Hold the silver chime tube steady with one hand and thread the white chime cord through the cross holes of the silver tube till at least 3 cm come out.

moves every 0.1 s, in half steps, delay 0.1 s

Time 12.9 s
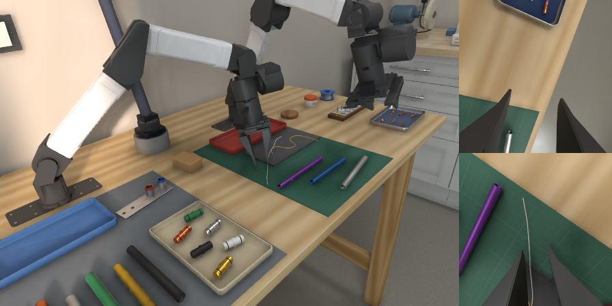C527 R517597417517596478402517499027 L599578444533594507577477441055

hold
hold
R505496507498504499496
R511502512498510499486
R518510516498520499500
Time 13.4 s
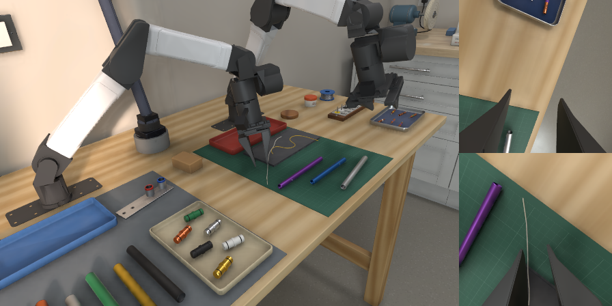C527 R517597417517596477401517500015 L599578444533594507577477441055

R518522516500526500500
R512534510499522502500
R506538505
R502534501
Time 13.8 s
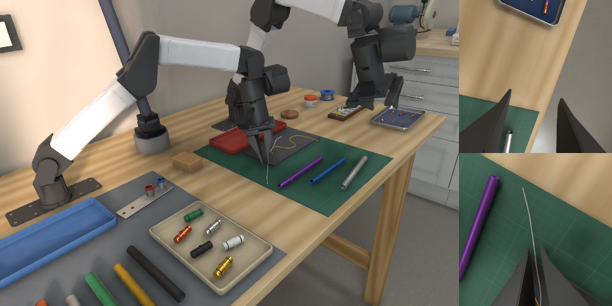C527 R520600420514596475402518512013 L599578444533594507577477441055

R502530501
R500532506502500501487
hold
hold
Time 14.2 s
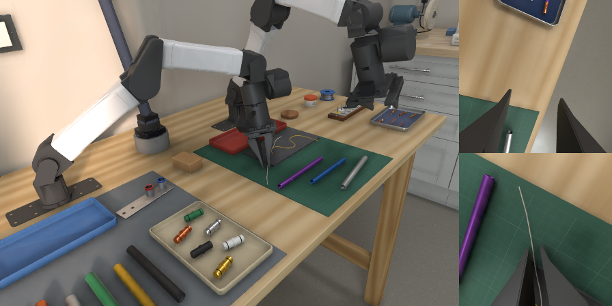C527 R520601419515596475403518513000 L599578444533594507577477441055

hold
hold
hold
R500512503
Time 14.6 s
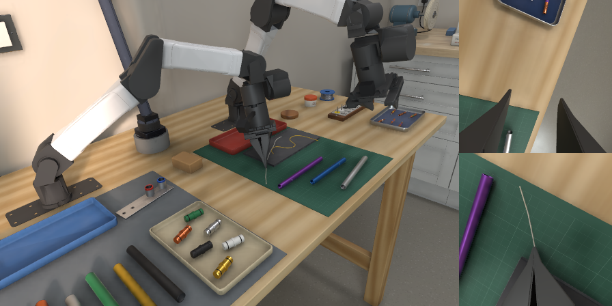C527 R520601420514596475402518513000 L599578444533594507577477441055

R497494503
R496466502
R495436493
R492422491505506497500
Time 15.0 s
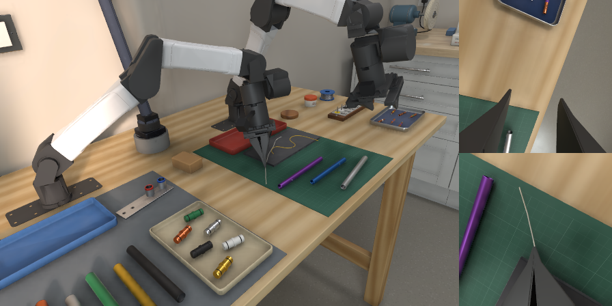C527 R519598419513596474402517513000 L599578444533594507577477441055

R488424484510512495500 L498506496
R481438473518526494500 L489510485
R478450465527540494500 L478514470
R477456462533548492500 L458522450
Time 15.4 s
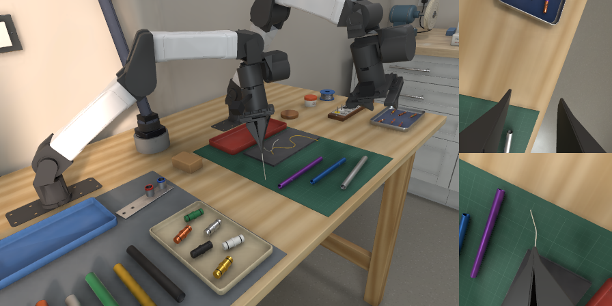C527 R516587416512597479404517523000 L598578442533594507577477440055

R479458463533550492500 L443530435
R476462463533550492500 L431532424500500500500
R473470464534552495500 L426532420
R472472462535552496500 L427532416
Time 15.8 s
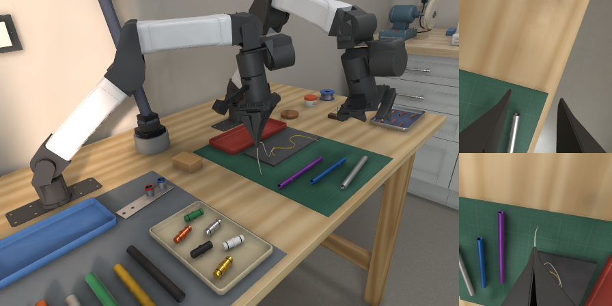C527 R513581409513599495416514553000 L588583431533594507577478440055

R475470462536552495500 L430532416
R475468462535550493500 L443528429
R474468459535550493500 L454522447
R473468458535550493500 L471514469
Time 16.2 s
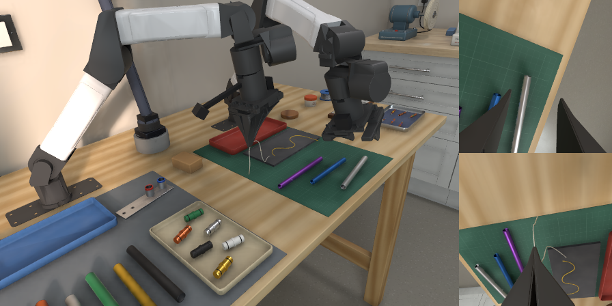C527 R508577403517598511437502577000 L577588418533594506577477440055

R473468458536550495500
R474464459538550496500
R477462462538550496500
R477462462539550494500
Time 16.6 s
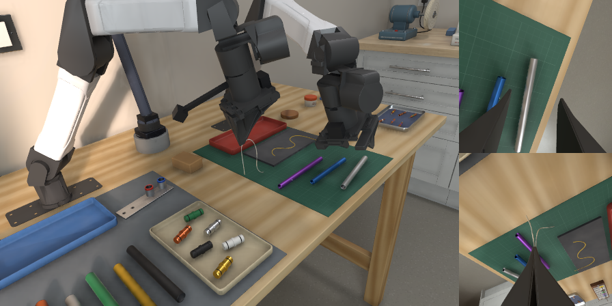C527 R504572396525593526462485591000 L574589416533594506577477440055

R475466462538548493500
R476470466534540495500
R480476474525530495500
R489484485515518498500
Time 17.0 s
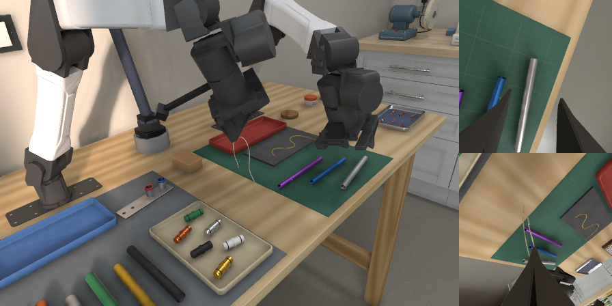C527 R500567389536586537486466593000 L574589415533594506577477440055

R494490492
R497494497
R497494500501502498500
hold
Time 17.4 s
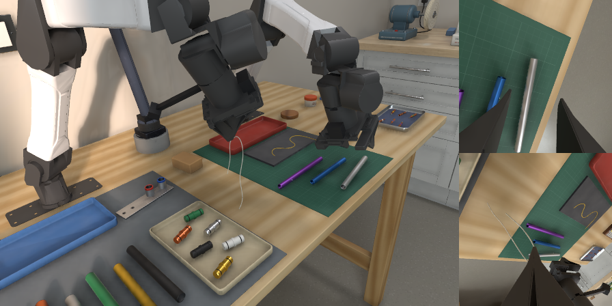C527 R499566388538584539491462592000 L574589415533594506577477440055

hold
hold
hold
hold
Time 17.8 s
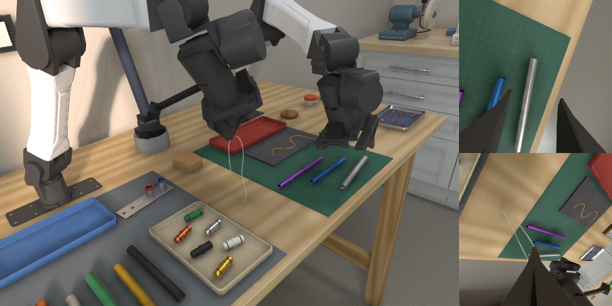C527 R499565388538584539491461592000 L574589415533594506577477440055

hold
hold
hold
hold
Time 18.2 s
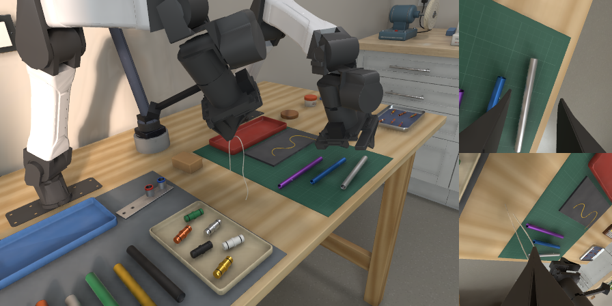C527 R499566388538584539491461592000 L574589415533594506577477440055

hold
hold
hold
hold
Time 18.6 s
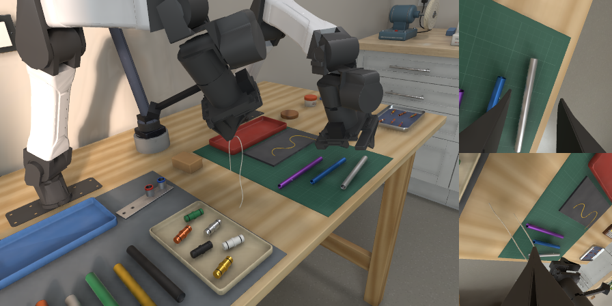C527 R499566388538584539491461592000 L574589415533594506577477440055

hold
hold
hold
hold
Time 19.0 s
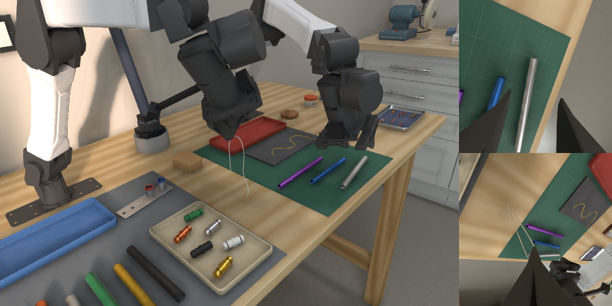C527 R499566388538584539491461592000 L574589415533594506577477440055

hold
hold
hold
hold
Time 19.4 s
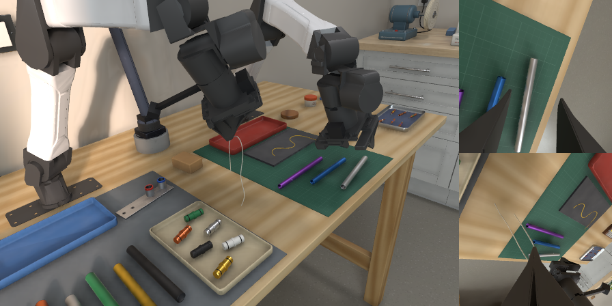C527 R499566388538584539491461592000 L574589415533594506577477440055

hold
hold
hold
hold
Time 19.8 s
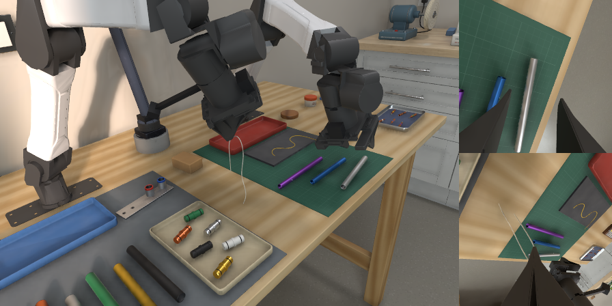C527 R499566388538584539491461592000 L574589415533594506577477440055

hold
hold
hold
hold
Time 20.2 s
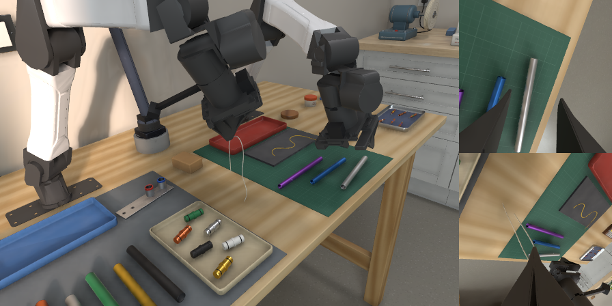C527 R499566388538584539491461592000 L574589415533594506577477440055

hold
hold
hold
hold
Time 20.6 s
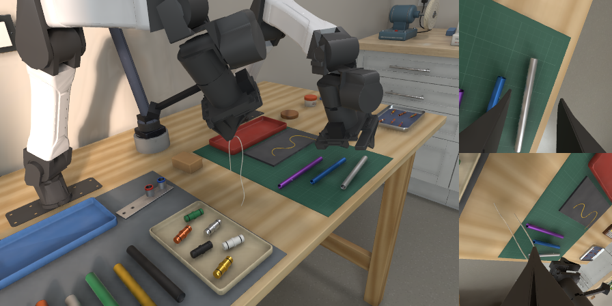C527 R499566388538584539491461592000 L574589415533594506577477440055

hold
hold
hold
hold
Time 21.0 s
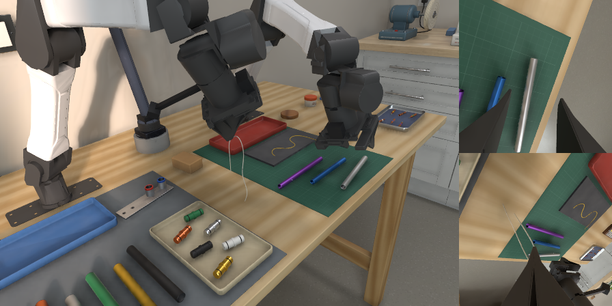C527 R499566388538584539491461592000 L574589415533594506577477440055

hold
hold
hold
hold
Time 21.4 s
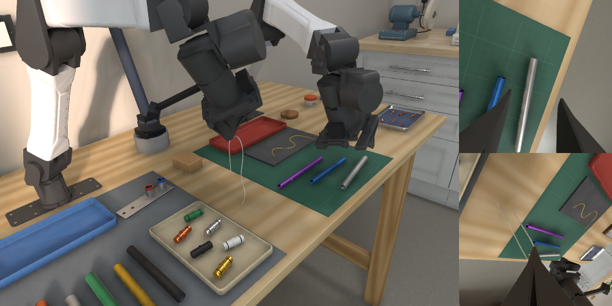C527 R499566388538584539491461592000 L574589415533594506577477440055

hold
hold
hold
hold
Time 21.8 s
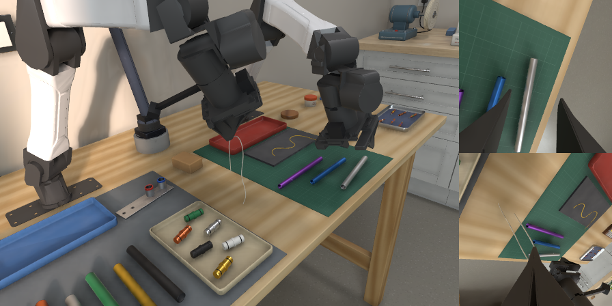C527 R499566388538584539491461592000 L574589415533594506577477440055

L500504497503500500488
L492518488504498501500
L483536477506496505479
L475546473508496509500
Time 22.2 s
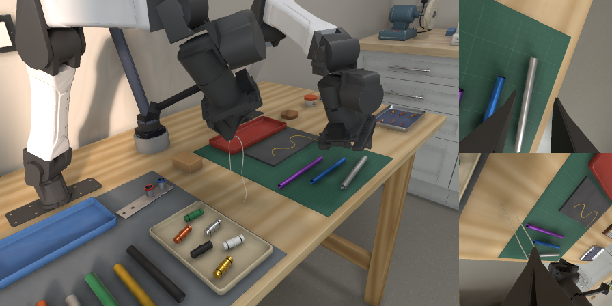C527 R499566388538584539491461592000 L573591414532594507577478440033

L474546472508496509500
L480532480
hold
hold
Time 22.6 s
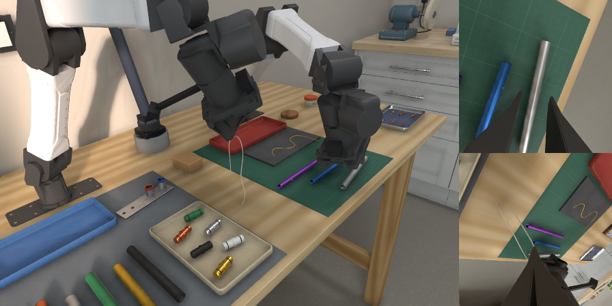C527 R499565388538584539491461592000 L570597410528595511579484441032

hold
hold
L503516500502500504500
L507528501503500505500
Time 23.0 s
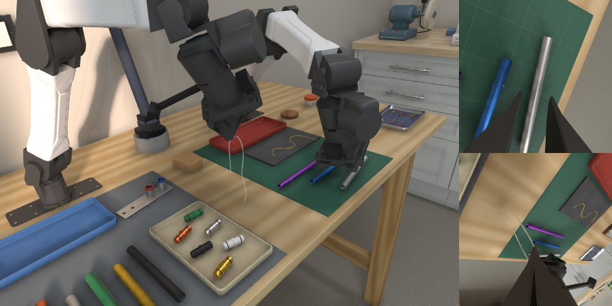C527 R499566388538584539491461592000 L570597410528595511579484441032

L506538502505502507500
L506540505
L506528502
L505524504
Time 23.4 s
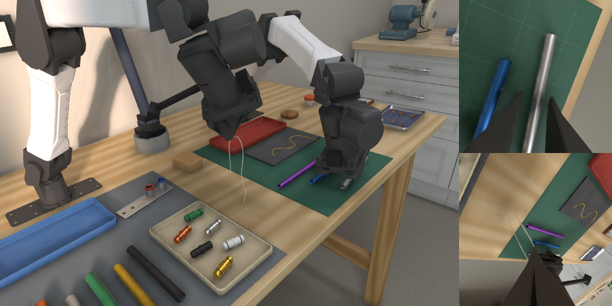C527 R499566388538584539491461592000 L570601410526596513579487440032

hold
L505524504503498503500
hold
hold
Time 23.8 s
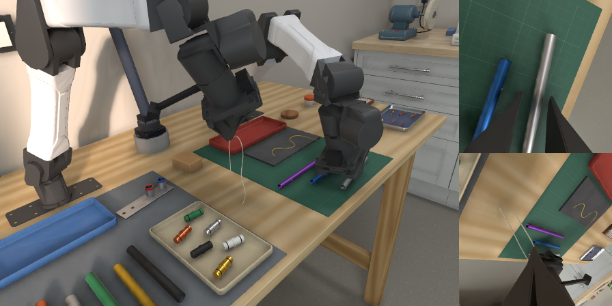C527 R499565388538584539491461592000 L570601410526596513579487440032

L505524504502498501468
hold
hold
hold
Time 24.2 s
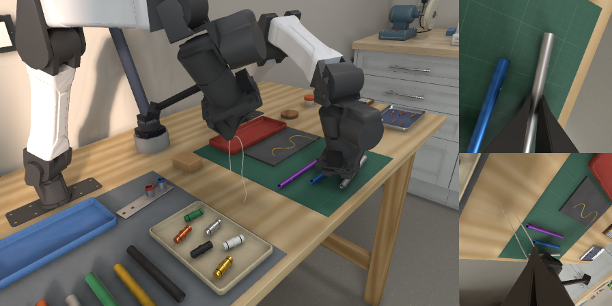C527 R499566388538584539491461592000 L571601410526596512579486440011

hold
hold
hold
L503520505503498503515
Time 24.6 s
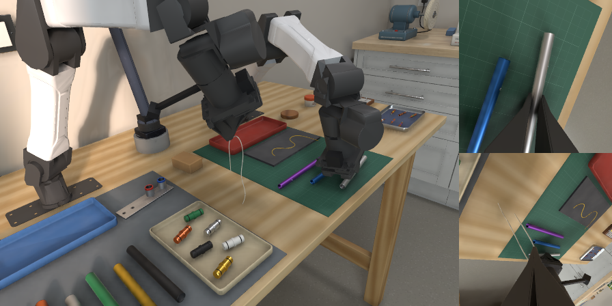C527 R499566388538584539491461592000 L571602410526596512579486440011

L503516505
L502512507
L498508511
L496504510
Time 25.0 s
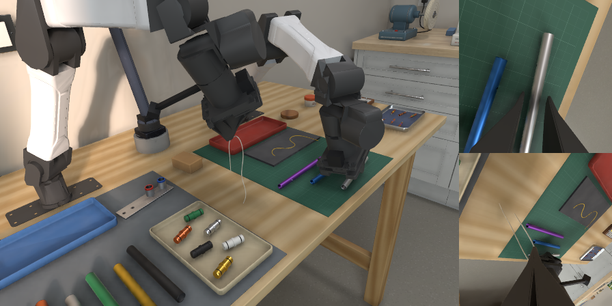C527 R499566388538584539491461592000 L571601410527596512579486440026

L496500507
L497506503
L500514500
L502518501
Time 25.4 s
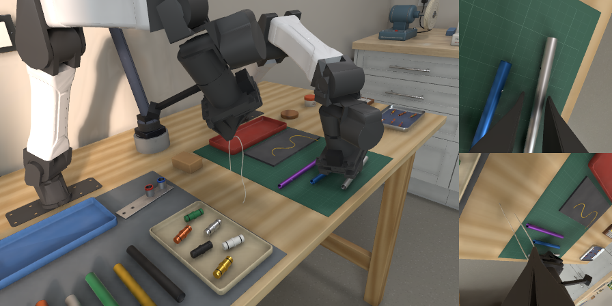C527 R499566388538584539491461592000 L570601411526596514579487440026

L503520500
L498522499
hold
hold
L500522500499500504474
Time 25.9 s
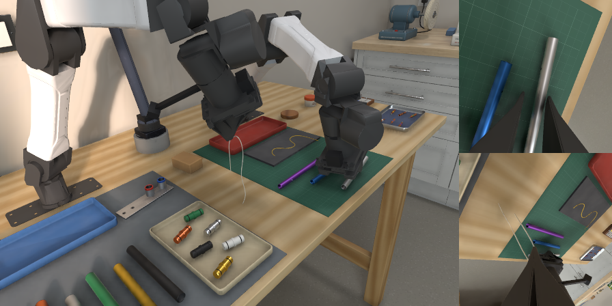C527 R499566388538584539491461592000 L570601411526596514579487440026

hold
hold
L500520500
L500520500500498503500
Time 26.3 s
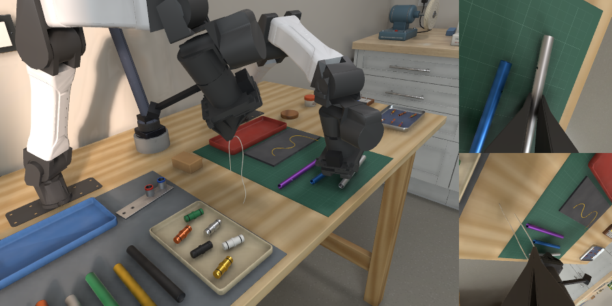C527 R499566388538584539491461592000 L571602411526596514579487440011

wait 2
L499508502502500501500
L497496503503500500500
L494480510502498494500
L486462517501496493500
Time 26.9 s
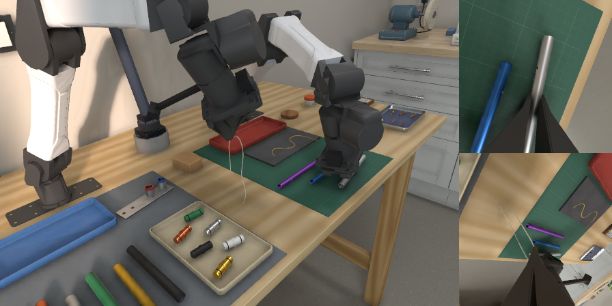C527 R499566388538584539491461592000 L570601411526595515579487440011

L466448524498488493500
L444440525497480495500
L417442529497470497500
L397450530500460503500
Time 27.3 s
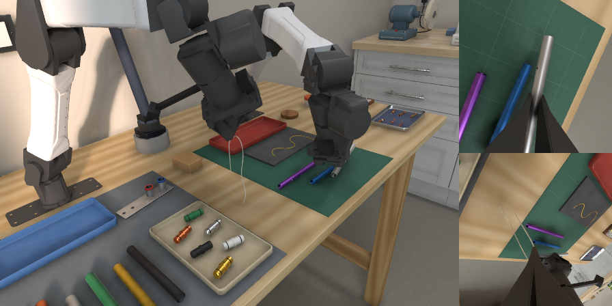C527 R499566388538584539491461592000 L562593415527595517584485449011

L393462529499454510500
L401476523496448517500
L420484507486446522500
L433486492478444528500
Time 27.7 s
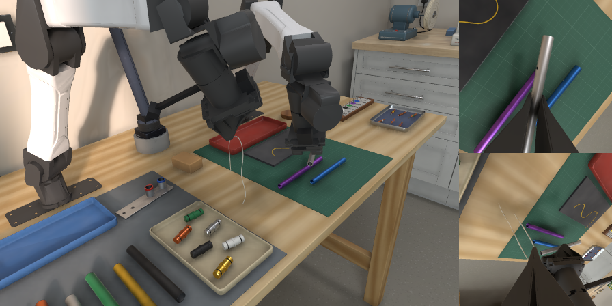C527 R499565388538584539491461592000 L545589420513597521597492476011

L440486477474442533500
L447484473476442537500
L451484471477440538500
L453484472479442540500
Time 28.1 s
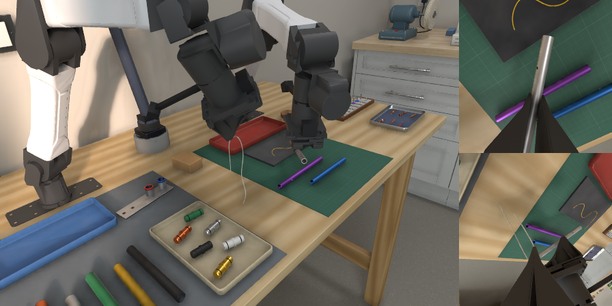C527 R499566388538584539491461592000 L535588416487599508599512510011

L453488472480442541500
L453492475482444545500
L450492475485446548500
L449490474486446549500
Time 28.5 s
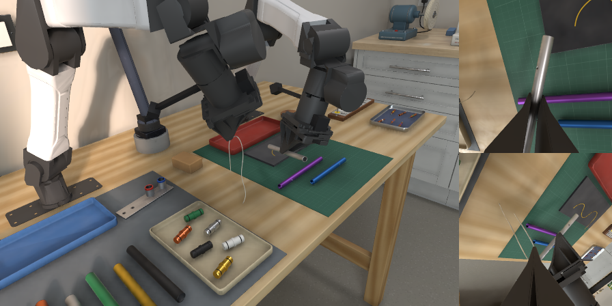C527 R499566388538584539491461592000 L527587411462592489584539538011

L447488473489448552500
L447488473489450552500
L452490466483450547500
L459492462476448537500
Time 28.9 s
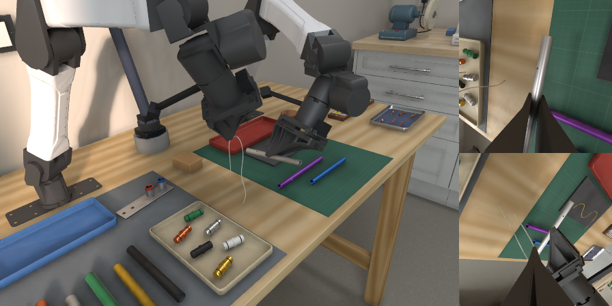C527 R499565388538584539491461592000 L518586406443576469554563556011

L467492456468446528500
L472494449461448524500
L479494448461452524500
L478494449462462525500
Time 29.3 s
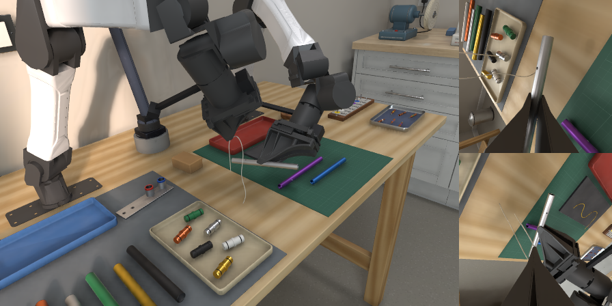C527 R499565388538584539491461592000 L513586397448558437525581554011

L479492458473478519500
L481490470
L489490482
hold
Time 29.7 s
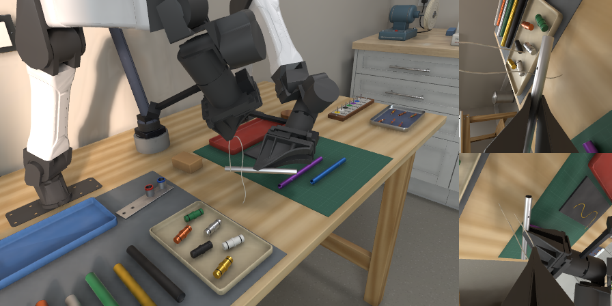C527 R499565388538584539491461592000 L511585391451546426514588545011

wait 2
R507490504
R516486506
R523480507
R526482510
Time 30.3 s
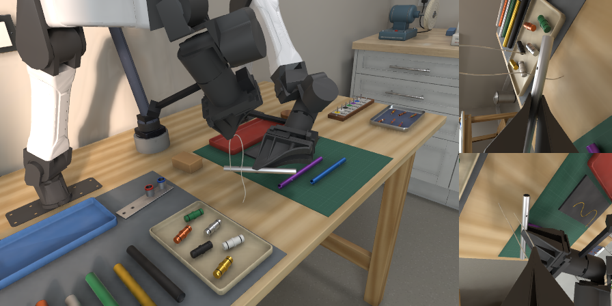C527 R500564388539584539492461592000 L511585391451546426514588545011

R525484511
R522488511
R515492507
R506498505
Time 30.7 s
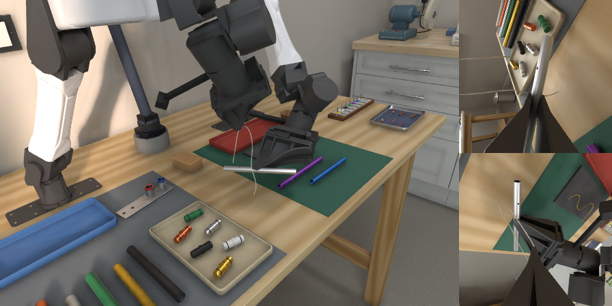C527 R504561390539583539491461592000 L511585391451546426514588545011

R500502503
R499504504
R498506506
R495504506
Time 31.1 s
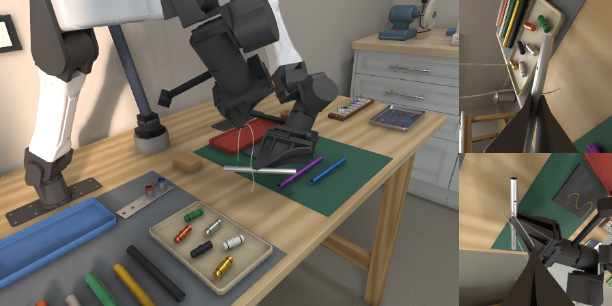C527 R505561391539583539491461592000 L511585391451546426514588545011

R495500506
hold
hold
hold
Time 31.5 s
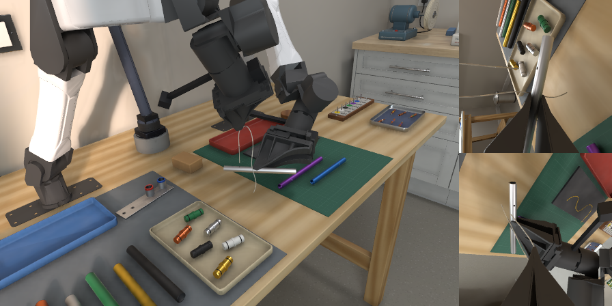C527 R504562391539583539492461592000 L511585391451546426514588545011

hold
R499496502
hold
hold
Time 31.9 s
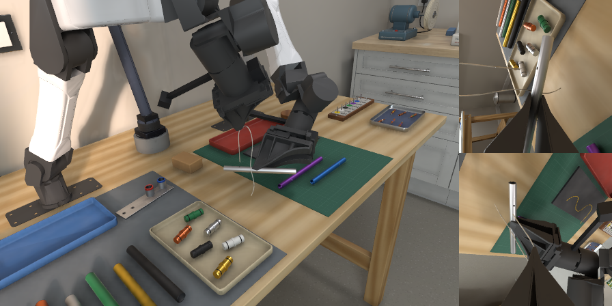C527 R504562391539583539492461592000 L511585391451546426514588545011

hold
hold
hold
hold
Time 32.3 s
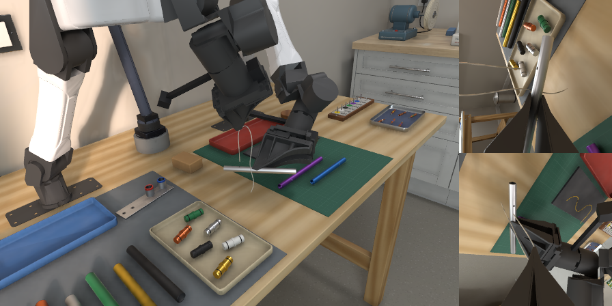C527 R504562391539583539492461592000 L511585391451546426514588545011

hold
hold
hold
L496504499
